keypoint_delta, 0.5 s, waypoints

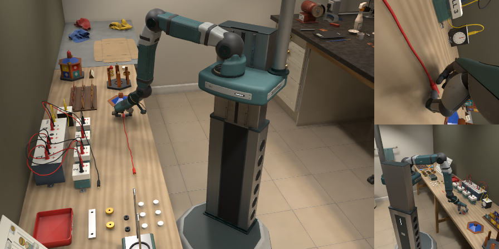R -324 944 1697, -7 86 51, -99 0 -14, 9, tips 18 30 107, 17 65 108, 6 43 74. Base. Camera 947, 1 50 86, 100 -1 0

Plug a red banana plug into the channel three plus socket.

R500508499494499498507499500t500504500i500495500m500500500 B500500500
